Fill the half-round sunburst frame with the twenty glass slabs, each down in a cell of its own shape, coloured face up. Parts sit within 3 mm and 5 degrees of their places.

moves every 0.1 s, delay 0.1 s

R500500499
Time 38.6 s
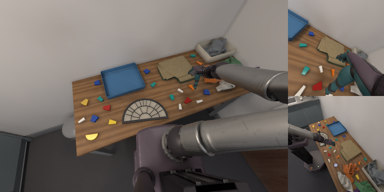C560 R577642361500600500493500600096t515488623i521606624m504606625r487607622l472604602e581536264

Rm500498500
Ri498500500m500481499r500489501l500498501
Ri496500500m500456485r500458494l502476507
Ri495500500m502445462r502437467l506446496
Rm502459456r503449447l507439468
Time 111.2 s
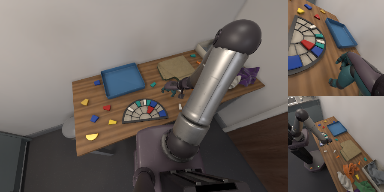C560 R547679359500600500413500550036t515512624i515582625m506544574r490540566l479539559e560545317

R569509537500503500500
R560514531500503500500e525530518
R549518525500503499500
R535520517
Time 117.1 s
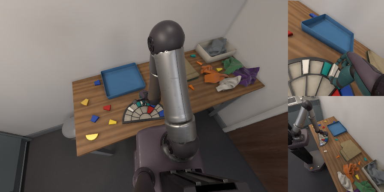C560 R496688346490599493469503595027t515518624i515575625m506545563r490543556l478541551e516548322

R501504499
R502509498500501501500e494509507
R502511499e494512509
R502510499e495511509
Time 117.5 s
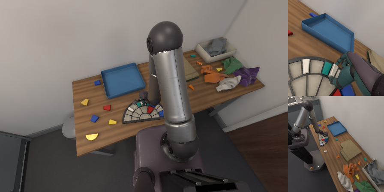C560 R496689346490599493469503595027t515518624i515575625m506545563r490543556l478541551e515549323

R502506501
R503504502500500499500
R501503501504500494500
R499503498507500490500
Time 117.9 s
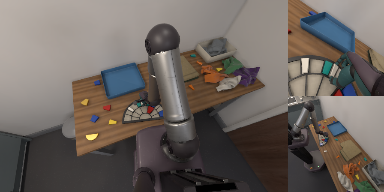C560 R497691347490599493470503595027t515518624i515575625m506545563r490543556l478541551e514552325

R498502497507500490500
Rt500511498i501489498
R500500499t500504500i501496500
Rt500499500i500501500
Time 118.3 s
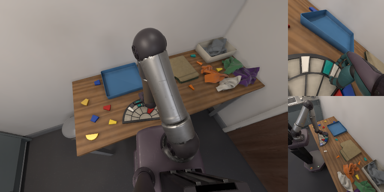C560 R497692347499600500470500595027t515518624i515575625m506545563r490543556l478541551e504553322

Rt500497500i500503500
Rt500496500i500506500
Rt500495500i500507500m500499505r500498504l500500503
Rt500497500i500507500m500498507r500499504l500499503
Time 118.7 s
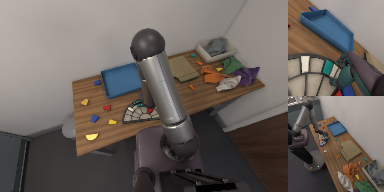C560 R496692347499600500470500595033t515514624i515578625m506545563r490543556l478541551e503553321

Rm500498507r500498507l501498506
Ri500501500m500500506
Ri500498500r500500504l500500503
Rm500501503r500500502l500500502
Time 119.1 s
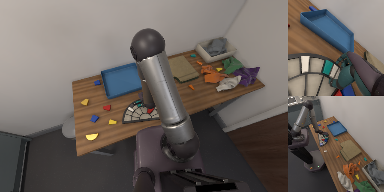C560 R497692346499600500470500595037t515511624i515584625m506543572r490540563l479539557e503553321

R501499499r500500502l500500502
hold
Rr500500501
Rr500500501
hold
hold
R502499499
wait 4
R501491499
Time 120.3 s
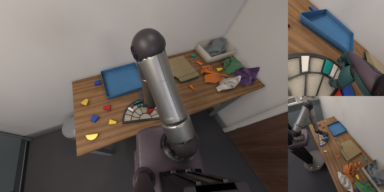C560 R497692346499600500470500595036t515511624i515582625m506544574r490540566l479540559e503553321

R498482498500501500500
R486472495500503500500
R471468490500505500500
R454471485500508500500
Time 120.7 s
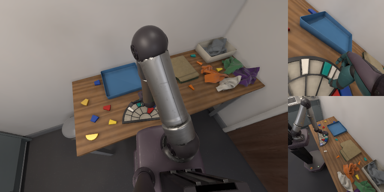C560 R495687346499600500472500596036t515511624i515582625m506544574r490540566l479540559e504549317

R443477481500510500500
R438485478500511500500
R438491477500510500500
R443495477500510500500
